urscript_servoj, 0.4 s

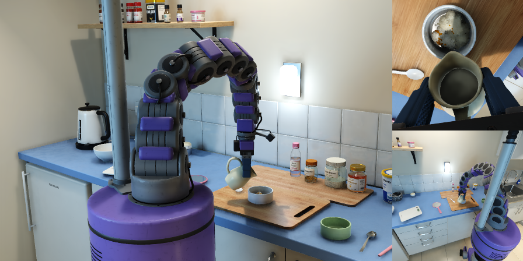R joints -56 14 26 21 -47 18 -102, 483 274 1043, -2 1 -100, -50 -87 0, 64. Torso joints 230. Base. Camera -442 -1169 1613, 44 87 -24, 89 -46 -3
servoj([-0.9697, 0.2383, 0.4612, 0.3615, -0.8257, 0.3123, -1.7835])
rq_move(81)
set_torso([0.230])
set_base([0.000, 0.000, 0.0000])

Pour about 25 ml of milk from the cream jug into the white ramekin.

servoj([-1.0293, 0.2513, 0.5185, 0.3216, -0.7332, 0.3392, -1.9465])
rq_move(108)
set_base([0.000, 0.000, 0.0001])
